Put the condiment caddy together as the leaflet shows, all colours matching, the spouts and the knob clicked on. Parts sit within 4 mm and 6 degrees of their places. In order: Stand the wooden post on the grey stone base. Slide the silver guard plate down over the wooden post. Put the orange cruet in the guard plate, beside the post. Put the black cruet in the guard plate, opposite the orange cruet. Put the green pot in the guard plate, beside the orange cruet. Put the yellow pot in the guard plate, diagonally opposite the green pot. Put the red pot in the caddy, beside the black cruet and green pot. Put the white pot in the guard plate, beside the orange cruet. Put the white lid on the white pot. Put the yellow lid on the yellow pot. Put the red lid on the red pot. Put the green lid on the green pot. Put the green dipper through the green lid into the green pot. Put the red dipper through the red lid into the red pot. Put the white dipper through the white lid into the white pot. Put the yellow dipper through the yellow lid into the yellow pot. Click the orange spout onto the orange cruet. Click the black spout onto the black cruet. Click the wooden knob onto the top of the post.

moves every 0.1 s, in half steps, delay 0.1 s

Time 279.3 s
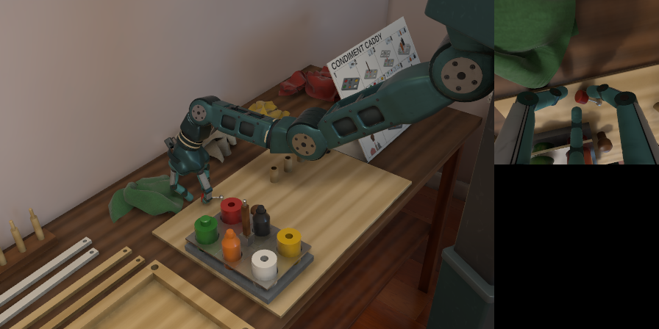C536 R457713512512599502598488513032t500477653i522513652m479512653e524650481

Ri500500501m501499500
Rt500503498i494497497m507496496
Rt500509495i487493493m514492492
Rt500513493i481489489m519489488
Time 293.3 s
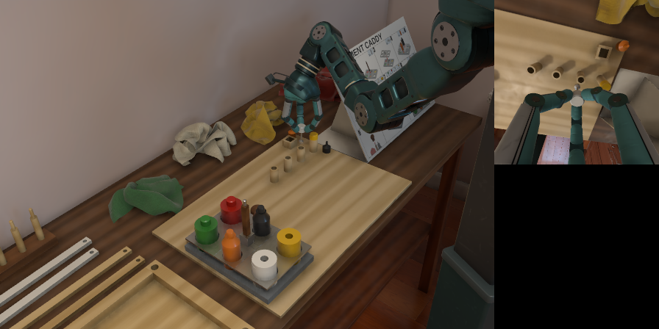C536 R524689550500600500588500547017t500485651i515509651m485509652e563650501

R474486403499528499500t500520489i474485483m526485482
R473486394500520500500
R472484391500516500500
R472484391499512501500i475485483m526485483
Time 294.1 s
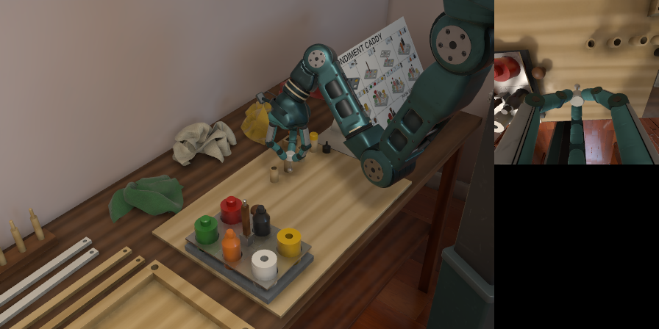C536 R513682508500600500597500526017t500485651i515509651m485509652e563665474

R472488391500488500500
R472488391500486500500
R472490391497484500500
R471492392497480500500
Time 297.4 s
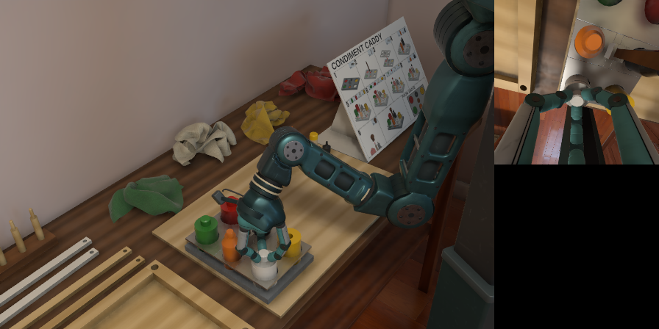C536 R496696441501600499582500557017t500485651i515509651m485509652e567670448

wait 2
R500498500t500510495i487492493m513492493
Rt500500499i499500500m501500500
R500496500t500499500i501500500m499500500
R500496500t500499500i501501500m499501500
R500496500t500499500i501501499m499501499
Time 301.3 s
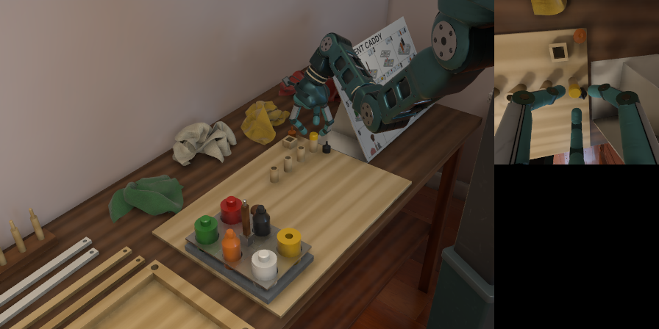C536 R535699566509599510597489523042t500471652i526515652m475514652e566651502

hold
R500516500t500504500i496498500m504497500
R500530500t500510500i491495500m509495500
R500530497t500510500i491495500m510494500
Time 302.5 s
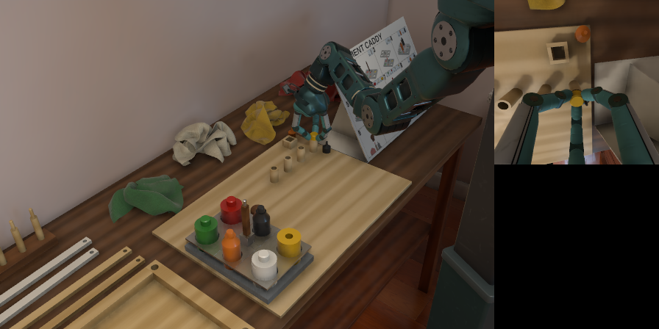C536 R535705565509599510597489523017t500484650i515509651m486508651e566651501

R500450500
R499424499
R494416489
R478436456
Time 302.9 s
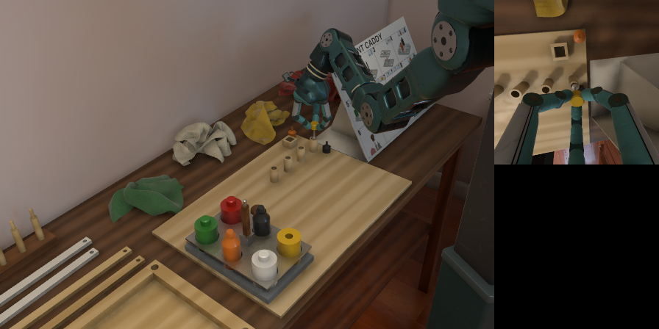C536 R535694565509599510597489523017t500484650i515509651m486508651e566651502

R464466418
R456484394499502499500
R456488392
R458490391499504499500
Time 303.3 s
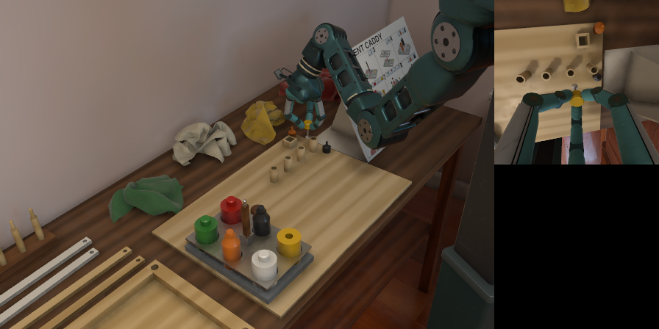C536 R528686549509599510597489522017t500484650i515509651m486508651e564656494

R463492393499504499500
R465492393499506499500
R467492391497508500500
R468492390499508501500
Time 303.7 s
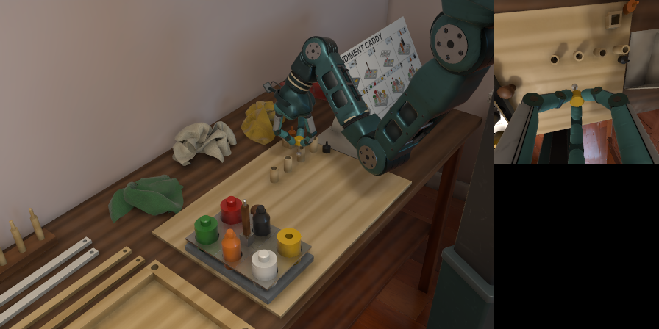C536 R520684526510599510598488519017t500484650i515509651m486508651e562662481

R471492389500508500500
R477494389
R479494389
R481496388497498500500
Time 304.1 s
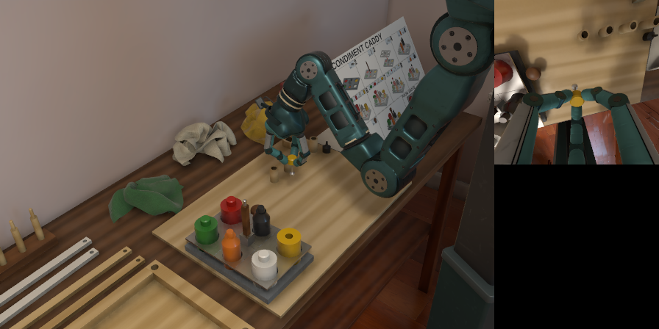C536 R515683503510599510598488514017t500484650i515509651m486508651e562667468

R481496388497494500500
R485498389499492501500
R488498389
R491498386
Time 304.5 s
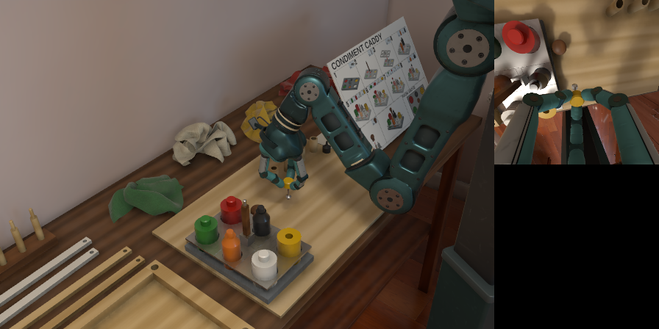C536 R511682480509599510598489518017t500484650i515509651m486508651e564669458

R494500388499500499500i466482474
R497506411i466482474
R499514439i466482474
R499512469i466482474
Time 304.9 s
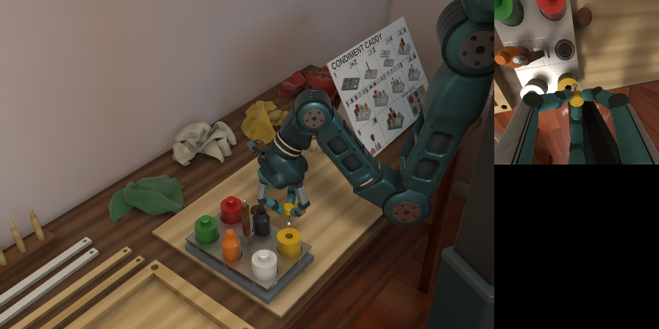C536 R510682461510599510598488518017t500484650i515509651m486508651e567670450

Ri466482474
R500500500i466482474
Ri466482474
R500500500500502500500i466482474
Ri466482474
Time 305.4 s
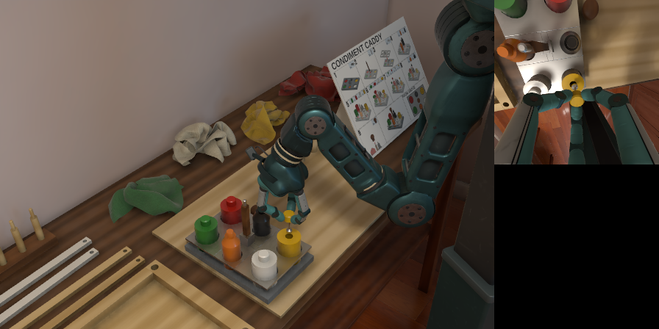C536 R510684457510599509598488518017t500484650i515509651m486508651e568671449

Ri466482474
Ri466482474
Ri466482474
Rt500525485i466482474
Ri466483474
R500504500496500502500i466483474
R499508501492500503500i466483474
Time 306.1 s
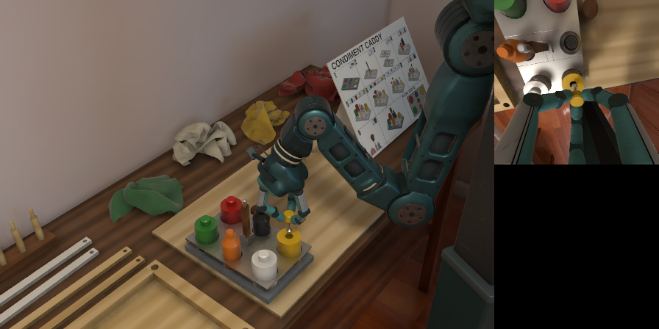C536 R510684457510599509598489518017t500484650i515509651m486508651e568671449

R500512503492500503500i466483474
R501514501i466483474
R500520500i466483474
R500526500i466483474
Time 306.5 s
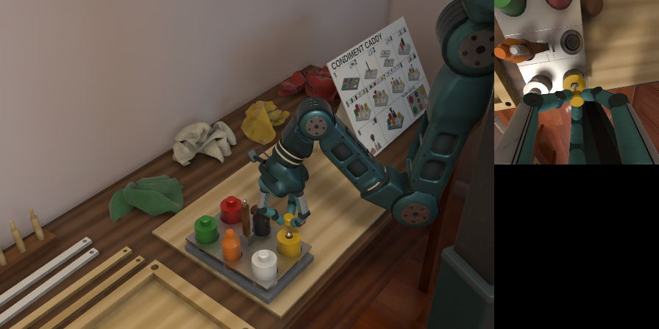C536 R510687457508600505598491518017t500484650i515509651m486508651e571671450

R500530500i466483473m534481471
R500530500i466483473m534481471
R501526499i466483474
R501522499i466483474m534481472
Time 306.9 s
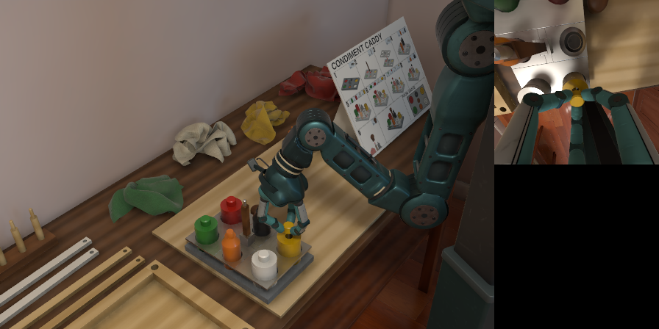C536 R510692457508600505598491518017t500484650i515509651m486508651e575671449

R500518500i466483474m534481472
R500516500i466483474m534481472
Ri466483474m534481472
Ri466483474m534481472
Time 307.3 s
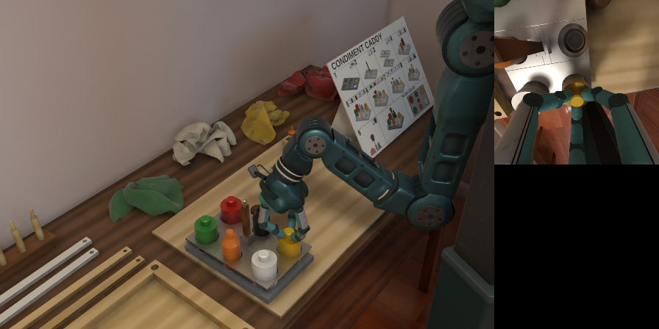C536 R510696457508600505598491518017t500484650i515509651m486508651e578672448

Ri466483473m534481471
Ri466483474m534481472
Ri466483474m534481472
Ri466483473m535481471
Ri466483473m535481471
Ri466483473m535481471
Rt500519489i473487481m528485480
Rt500507497i490495495m510494495
R500500500t500499500i500500501m500500501
R500498500t500499500i501500500m499500500
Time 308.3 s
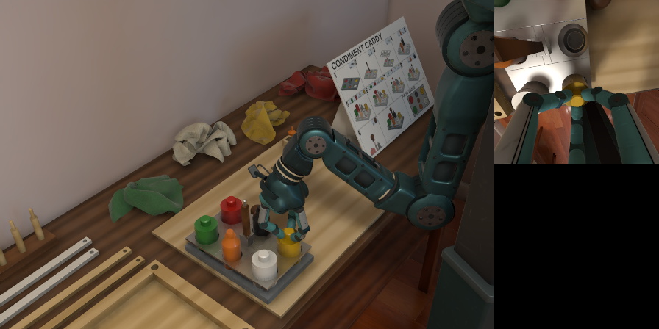C536 R510696457508600505598491518017t500484650i515509651m485508651e578672448

Rt500498500i501501500m499501500
R497498500t500498500i501501499m499501499
R499492501t500494500i505503499m494503499
R502474510501500499500t500489501i509505500m490506500
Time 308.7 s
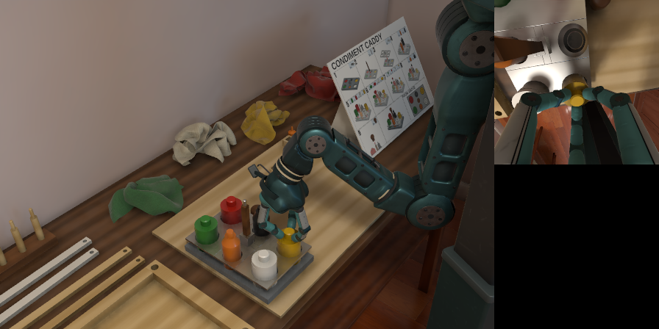C536 R510696457508600505598491518023t500481651i517510651m483510652e578672448

R502456524503502497500t500491501i508504501m492505501
R504458561503504497500
R506470595503506497500t500498501i502501501
R509478614503508494500
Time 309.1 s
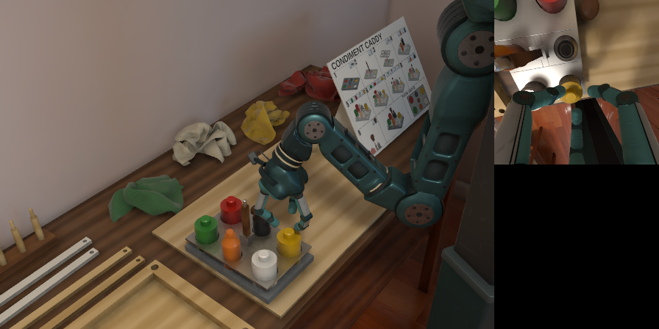C536 R510689463509599506598490517042t500471652i525514652m475515652e572671450

R509480617503512494500
R509480614504522496500
R509480611504530496500
R509480611504530496500
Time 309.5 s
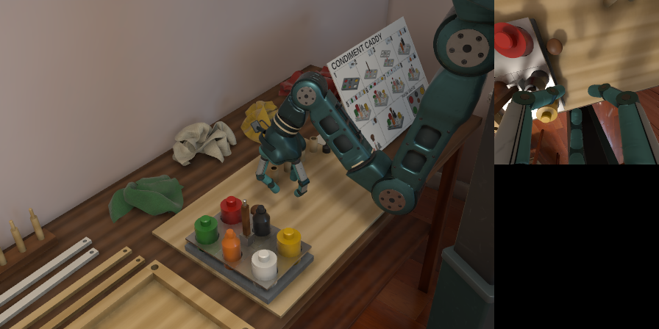C536 R512685486513599506599487507043t500470652i526515652m474515652e564669459

R509482614503522497500
R511482616503510497500
R509482617503500494500
R509482617503490494500
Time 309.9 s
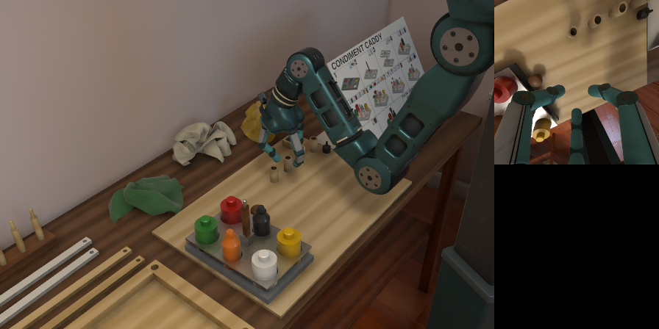C536 R514681510516599505598484491043t500470653i526515652m474515652e558665471

R508484616503484497500
R509484614504486498500
R511484616
R511486616
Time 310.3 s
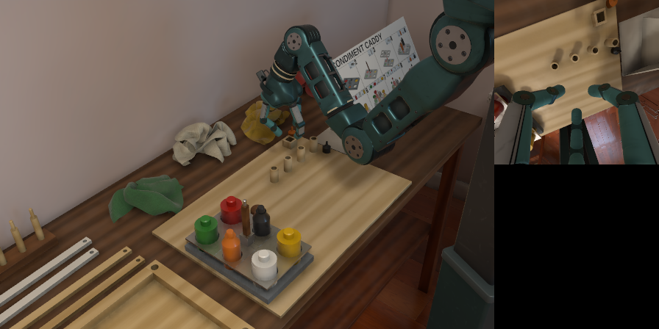C536 R516677534519598508598481499043t500470653i526515652m474515652e554657487

R511488616500504500500
R509488617501506501500
R509486617501508501500
R509486617501508501500
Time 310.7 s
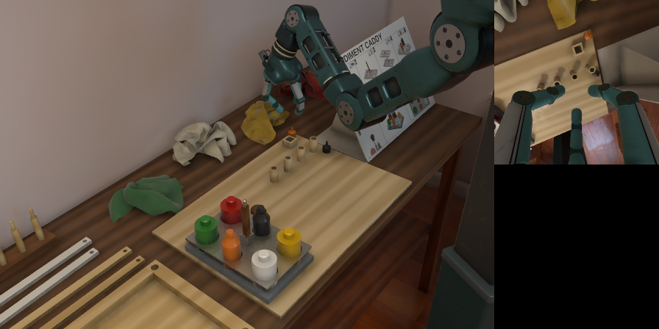C536 R518675555520598507598480498043t500470653i526515652m474515652e553645502

R509488614501508501500
R508494594
R504500569503504500500
R502502537
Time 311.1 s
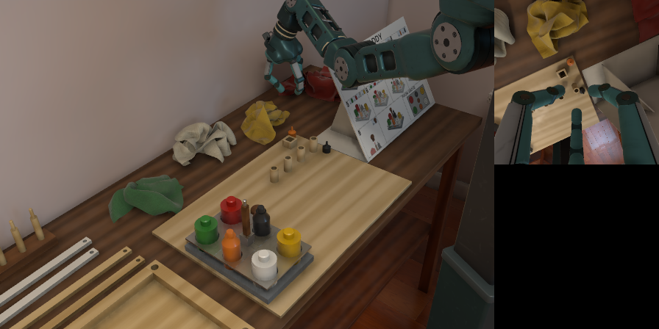C536 R521673581520598506598481493043t500470653i526515652m474515652e552627517

R496502513
R497502500
hold
hold
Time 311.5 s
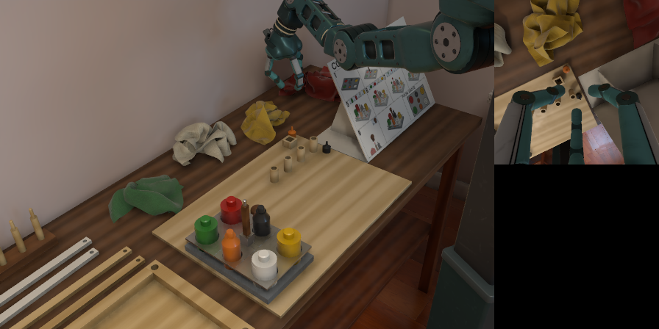C536 R521673585520598507598480491043t500470653i526515652m474515652e552621520

R500508500e500510500
R500520500e500522500
R500534500e500536500
R500546500e500544500
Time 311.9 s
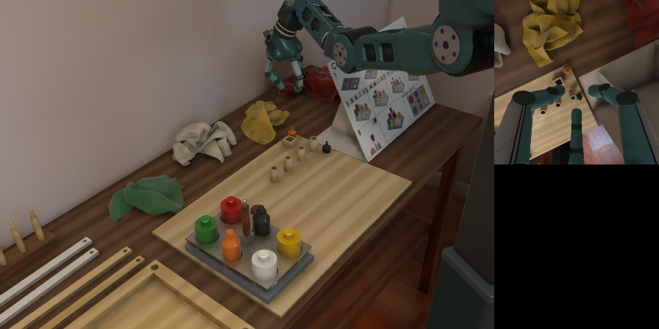C536 R521675585520598507598481491043t500470653i526515652m474515652e552623520

R500558500e501548499
R500552500e501546499
R500548500e500544500
R500542500e500544500
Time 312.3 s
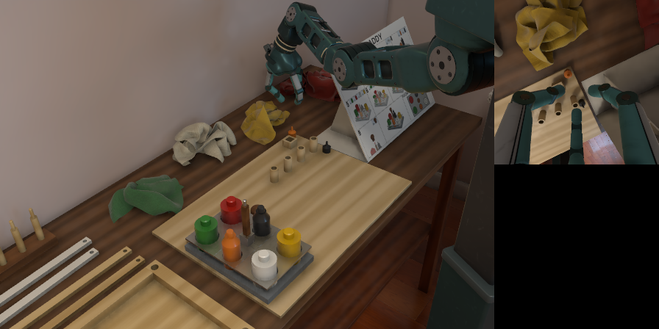C536 R521686585520598507598481491043t500470653i526515652m474515652e552632519

R499544499e500544500
R500540500e500544500
R500544500e500546500
R500544500e500546500
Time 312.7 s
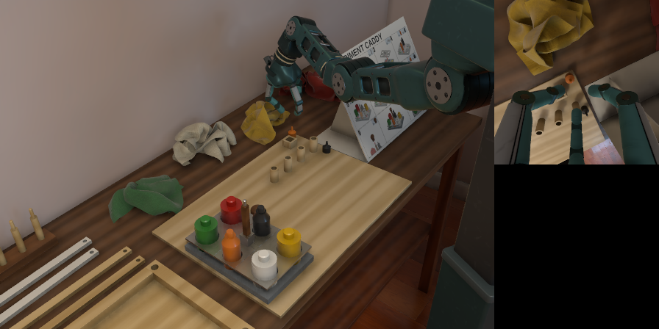C536 R521695585520598507598481491043t500470653i526515652m474515652e552641519

R500546500e500546500
R500540500e500544500
R500530500e500540500
R500514500e500524500
